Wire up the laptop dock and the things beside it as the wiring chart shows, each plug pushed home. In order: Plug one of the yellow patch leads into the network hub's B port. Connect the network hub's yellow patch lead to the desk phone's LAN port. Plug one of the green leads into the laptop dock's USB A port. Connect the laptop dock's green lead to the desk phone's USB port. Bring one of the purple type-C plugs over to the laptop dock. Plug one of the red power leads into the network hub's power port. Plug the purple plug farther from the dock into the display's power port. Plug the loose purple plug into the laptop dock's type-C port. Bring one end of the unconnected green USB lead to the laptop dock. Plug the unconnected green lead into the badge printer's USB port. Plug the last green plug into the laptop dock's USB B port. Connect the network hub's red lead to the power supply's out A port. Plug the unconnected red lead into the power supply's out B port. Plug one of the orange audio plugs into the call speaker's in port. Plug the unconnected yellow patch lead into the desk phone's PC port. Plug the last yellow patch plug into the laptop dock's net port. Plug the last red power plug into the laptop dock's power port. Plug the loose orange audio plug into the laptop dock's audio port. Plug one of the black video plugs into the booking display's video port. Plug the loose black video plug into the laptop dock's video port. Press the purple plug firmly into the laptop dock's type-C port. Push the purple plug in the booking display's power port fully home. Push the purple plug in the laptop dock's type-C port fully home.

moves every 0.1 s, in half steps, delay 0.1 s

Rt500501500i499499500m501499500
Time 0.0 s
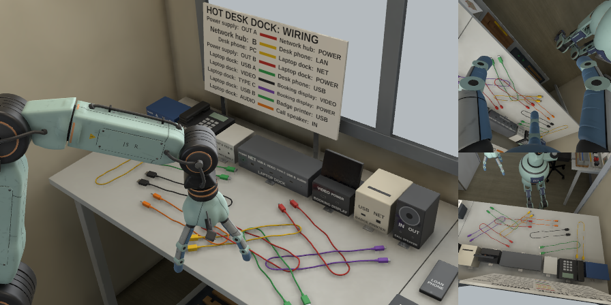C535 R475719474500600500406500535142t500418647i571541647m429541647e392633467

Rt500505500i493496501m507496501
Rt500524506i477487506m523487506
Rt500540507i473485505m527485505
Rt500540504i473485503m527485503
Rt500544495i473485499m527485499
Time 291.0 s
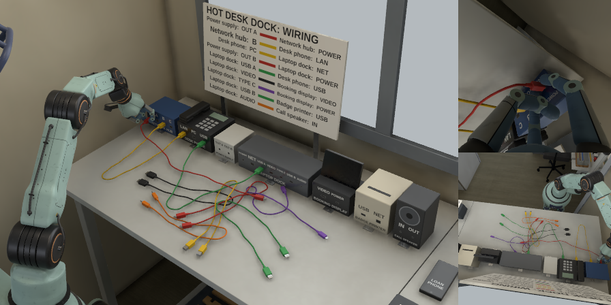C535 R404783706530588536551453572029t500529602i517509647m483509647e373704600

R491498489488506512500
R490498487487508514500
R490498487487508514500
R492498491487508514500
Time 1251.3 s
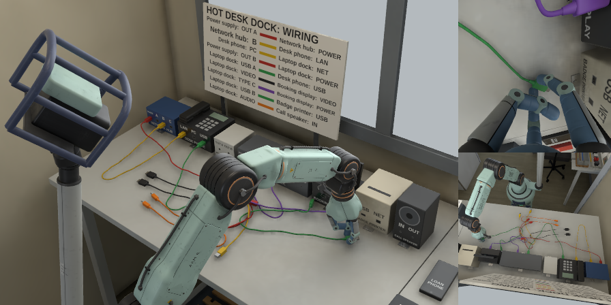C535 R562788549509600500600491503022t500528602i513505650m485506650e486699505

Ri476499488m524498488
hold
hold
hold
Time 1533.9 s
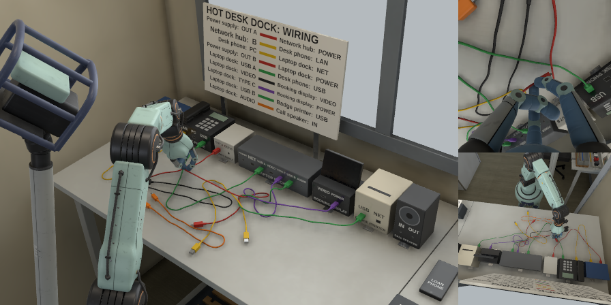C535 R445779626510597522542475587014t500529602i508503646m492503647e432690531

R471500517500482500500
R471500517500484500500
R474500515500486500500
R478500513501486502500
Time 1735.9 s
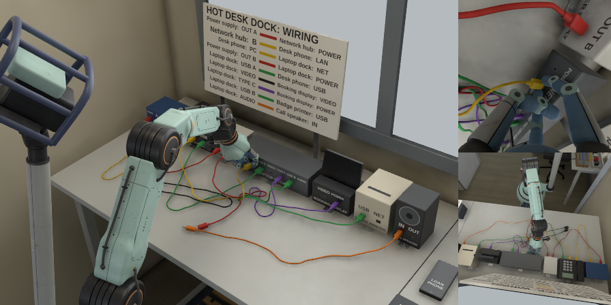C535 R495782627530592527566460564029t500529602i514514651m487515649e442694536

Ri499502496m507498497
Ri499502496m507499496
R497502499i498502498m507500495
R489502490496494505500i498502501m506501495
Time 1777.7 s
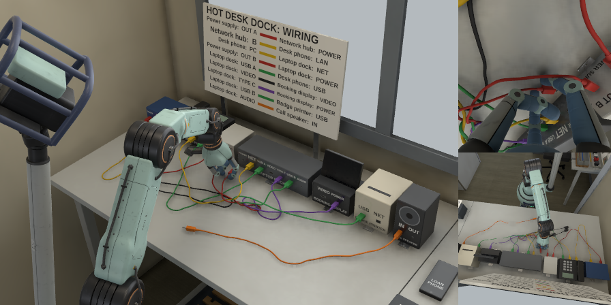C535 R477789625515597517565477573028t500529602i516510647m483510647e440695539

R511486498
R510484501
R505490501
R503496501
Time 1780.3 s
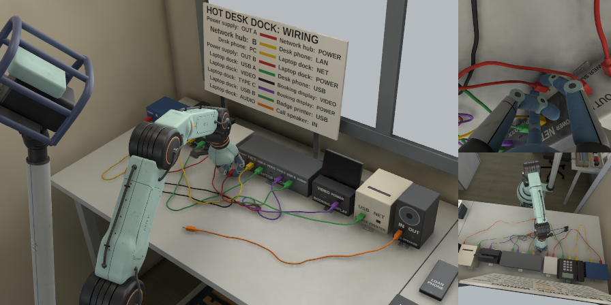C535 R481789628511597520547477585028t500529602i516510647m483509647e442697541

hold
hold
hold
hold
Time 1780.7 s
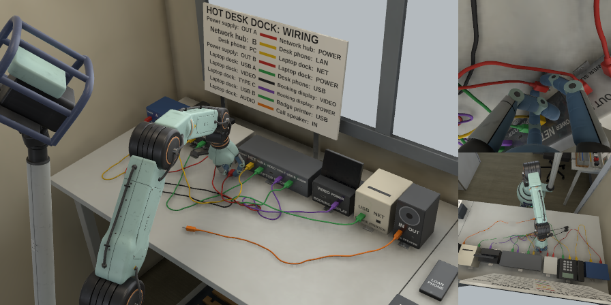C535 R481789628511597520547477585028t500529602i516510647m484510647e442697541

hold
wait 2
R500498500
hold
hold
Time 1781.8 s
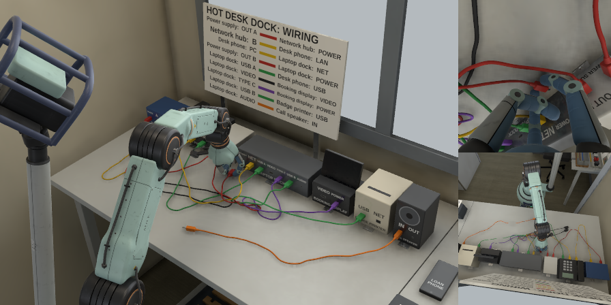C535 R481789628511597520547477585026t500529602i515509647m485509647e442697541

Ri492496498m508496498
Ri488495496m512495496
Ri485494494m515494494
Ri482493491m518494492
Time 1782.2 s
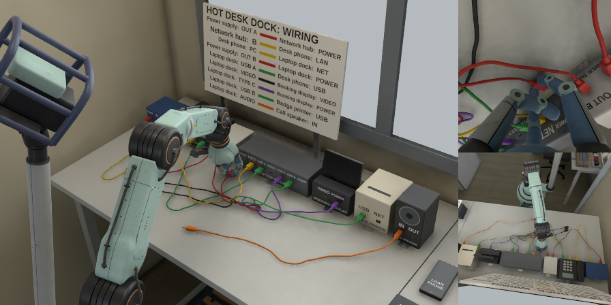C535 R481789628511597520547477585021t500528602i512506649m488505648e442697540

Ri480494488m520495489
Ri479496488m521497488
hold
hold
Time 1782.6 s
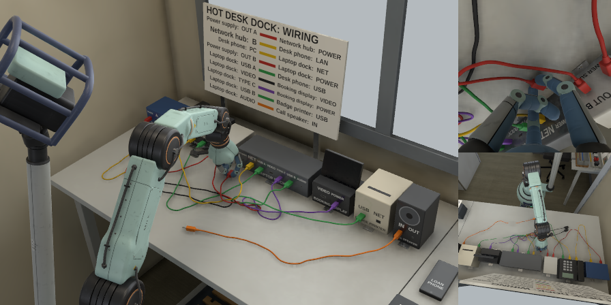C535 R481789628511597520547477585019t500528602i512503648m489503648e442697540

R500494500
R500488500
R500482500
R502480499500502500500
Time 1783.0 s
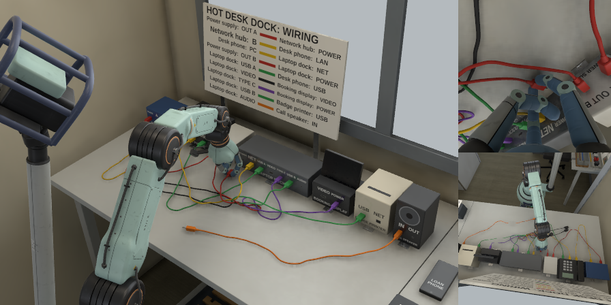C535 R481788628511597520547477585019t500529602i512503647m489503647e442697540

R504480500503510501500
R508482498504518500500
R511486498505522497500
R513490502505522497500
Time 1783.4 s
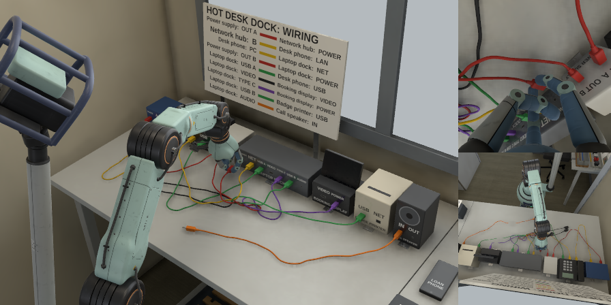C535 R482784627512597521553476581019t500529602i512503647m489503647e441696539

R514494508504518500500
R513496511504510500500
R512498512
R511498510
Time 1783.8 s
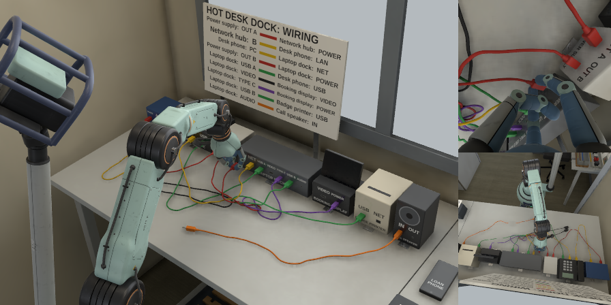C535 R485782629516596522563473573019t500529602i512503647m489503647e442696539

R507500508
hold
R500500500
hold
hold
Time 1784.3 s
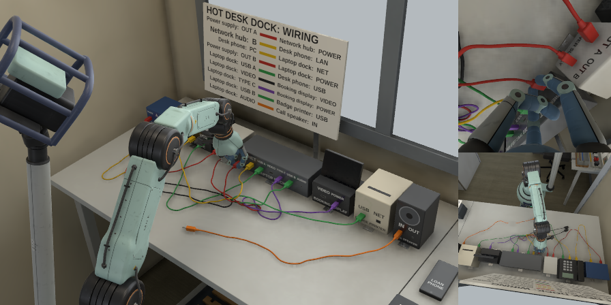C535 R486782630516596522563472573019t500529602i512503647m489503647e442697540

R500500500501500497500
R501500502502502496500
R499502503504502495500
R498502501506502494500
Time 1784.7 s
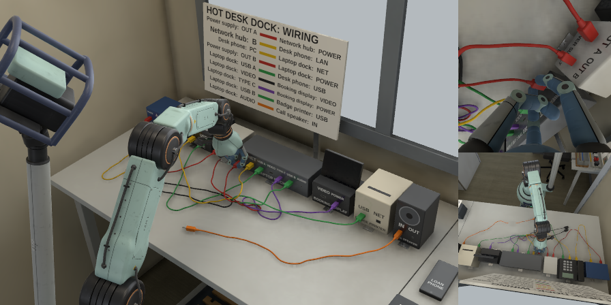C535 R486782630518595523563470572019t500529602i512503647m489503647e442697540

R498500501506502494500
R500500500505502497500
hold
R500500500502500499500
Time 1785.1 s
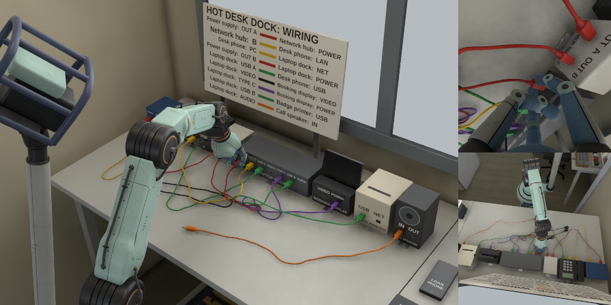C535 R486782631522594527563466570019t500529602i512503647m489503647e441695538

hold
hold
hold
hold
hold
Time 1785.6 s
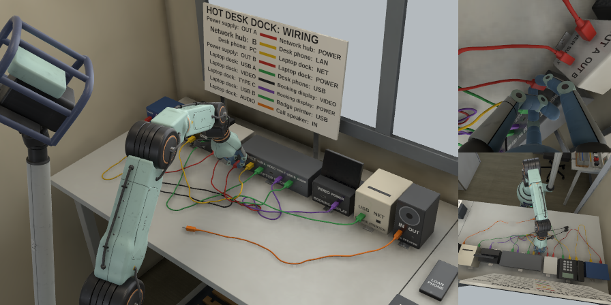C535 R486782631522594527563465570019t500529602i512503647m489503647e441695538

R501502502
R504502502
hold
R501500502
R502500503
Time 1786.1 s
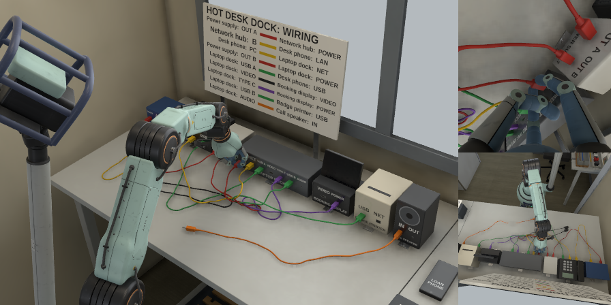C535 R487782631522594527563465570019t500529602i512503647m489503647e441695538

hold
R504500502
hold
R502500503
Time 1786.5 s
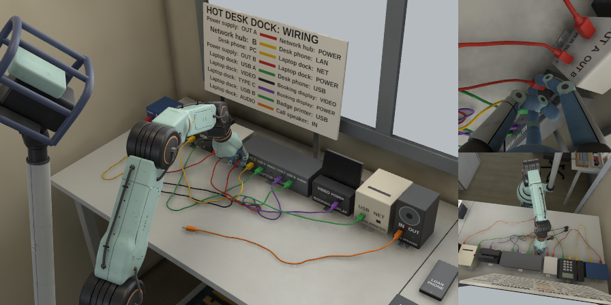C535 R487782631522594527563465570019t500528602i512503647m489503647e441696539

R502500503
hold
hold
hold
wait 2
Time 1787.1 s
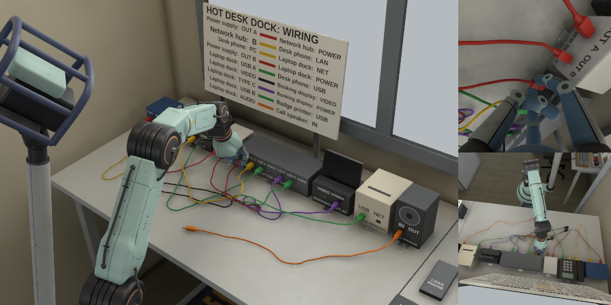C535 R487782632522594527563465570019t500529602i512502647m489502647e441696539

R503500501506500506500
R504500500510500513500
R503500498512500516500
R503502501513500514500
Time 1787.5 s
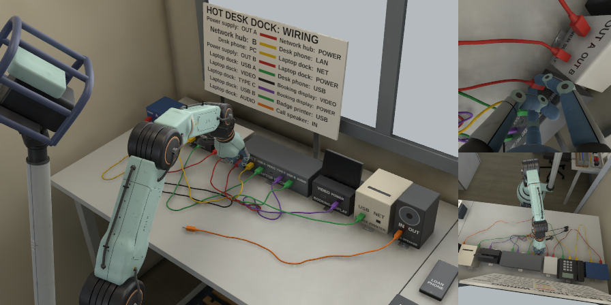C535 R488782632516593532565466568018t500528602i512502647m489502647e442696538

R503502501500500500500
R499500503487500486500
R496502505483500480500
R498502504483500480500
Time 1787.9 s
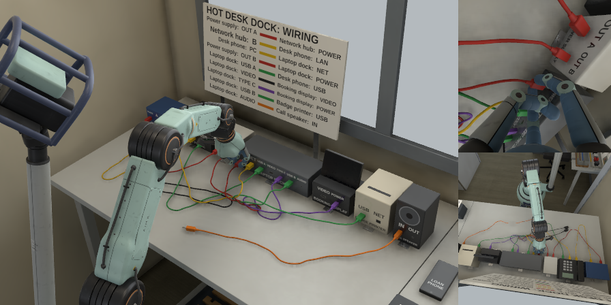C535 R488782632519594530564465569018t500529602i512501647m489502647e442696538

R499500505483500480500
R499500505484500481500
R499500503495500496500
R503500501509500511500
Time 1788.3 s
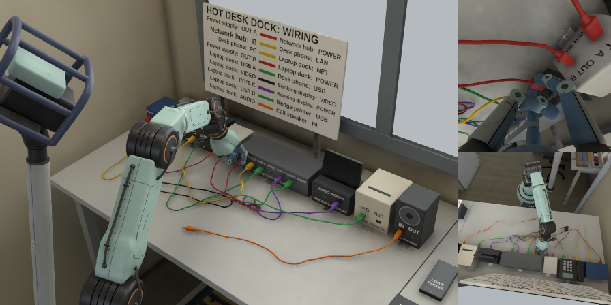C535 R487782632531593519560465572018t500529602i512501647m489501647e440698542

R505500497516500519500
R505500497518500519500
R506500499519500521500
R506500499516500519500
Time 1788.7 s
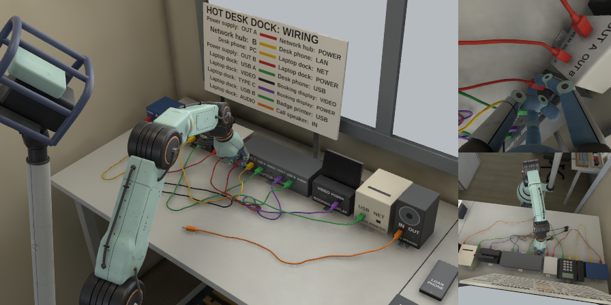C535 R488782632518593530564465568018t500529602i512501647m489501647e442696539

R503502501502500503500
R500502504488500488500
R497500506484500481500
R497500506482500478500
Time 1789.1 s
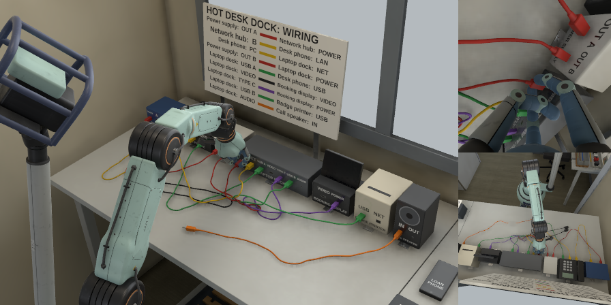C535 R488782632519594529564466569018t500529602i512500647m489501647e443696538

R498500504482500478500
R498502504484500481500
R499502503497500495500
R503500501508500509500
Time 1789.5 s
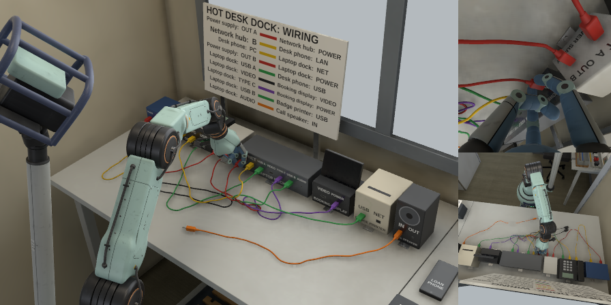C535 R488782632531593519560465573018t500528602i512501647m489501647e440698542

R506498499511500515500
R504500500512500512500
R503502501507500508500
hold
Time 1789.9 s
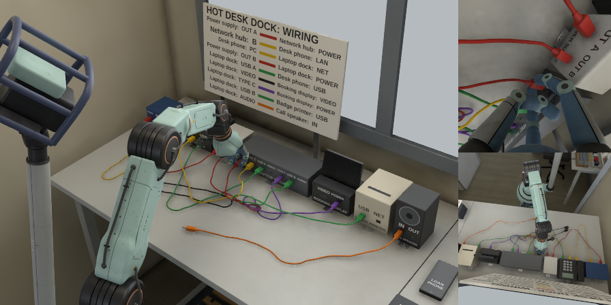C535 R488782632523594527563465570018t500529602i512501647m489501646e441697540

hold
hold
hold
R503500501507500508500
R503500498513500514500
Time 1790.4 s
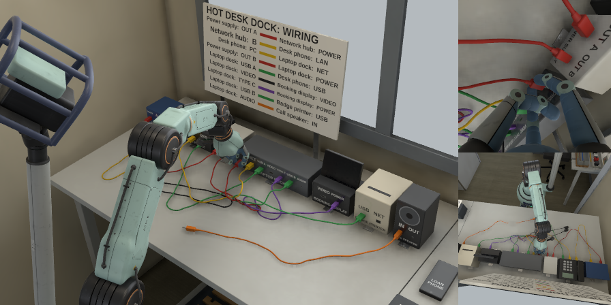C535 R488782632522594527563465570018t500529602i512501647m489501646e442697540

R505500497516500516500
R504500500514500515500
R503502501500500500500
R499502505488500484500
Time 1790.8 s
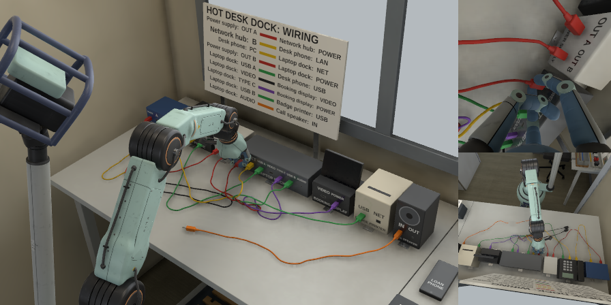C535 R488782632512592536567466566018t500529602i512501647m489501646e444695537

R497500506484500477500
R499500505481500476500
R497500506480500474500
R497502506484500477500
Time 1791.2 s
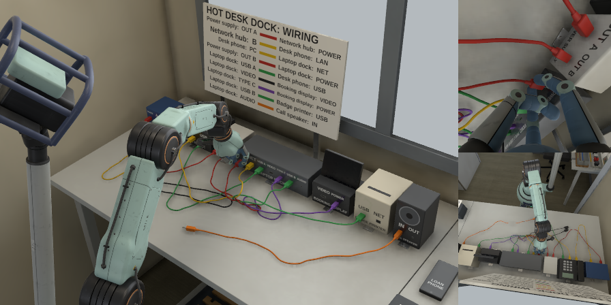C535 R488782632525593526562464570018t500529602i512500646m489501646e441697540

R502500503497500495500
R504500500513500514500
R506500499519500521500
R506500499520500523500
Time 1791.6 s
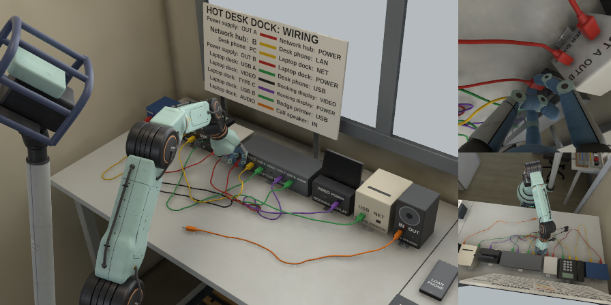C535 R488782633529593524560463571018t500528602i512500646m489500646e440697541

R506500499520500523500
R506500499518500519500
R503500501505500501500
R500500504489500485500
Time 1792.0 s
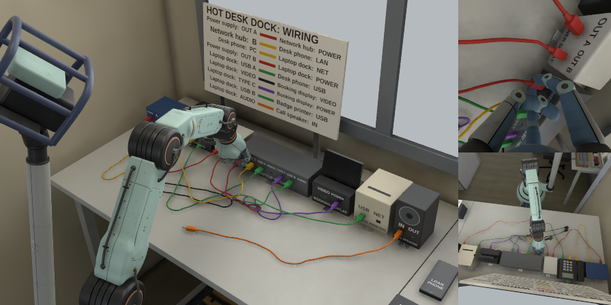C535 R488782632514592537566464565018t500529602i512500646m489500646e443695537

R497500506482500478500
R499500505481500476500
R499500505480500474500
R499502505482500478500
